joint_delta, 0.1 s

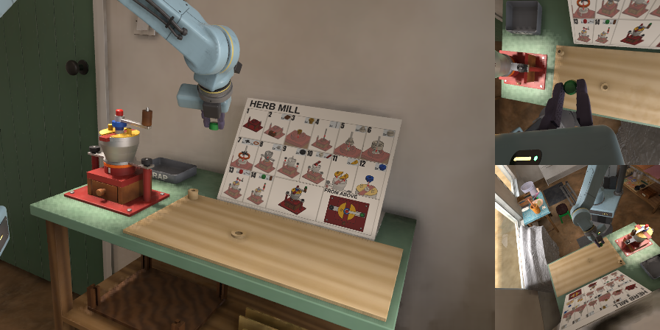R joints -39 36 -40 100 55 65 60, 605 214 248, 23 55 -80, 90 -43 -3, 20. Torso joints 480. Base. Camera 410 -625 429, 29 91 -30, 96 -28 7

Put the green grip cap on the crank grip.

R459469514517469508493480 B500500500
